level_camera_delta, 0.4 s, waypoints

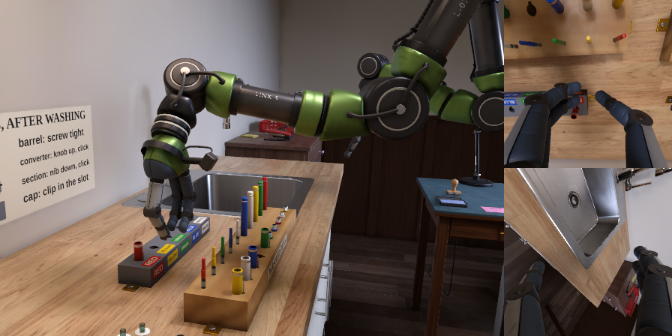R 260 164 1352, -56 70 45, -54 -72 44, 126, tips 0 -75 146, 12 74 147, -12 74 147. L -130 242 693, 3 100 3, -38 4 -92, 20, tips 0 19 146, 12 -18 147, -12 -19 147. Base. Camera 365, 0 20 98, 100 -2 0

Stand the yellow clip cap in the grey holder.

R500500500i500500500m500500500 L602513423497495503501t500500500i500500500m500499500 B500500500
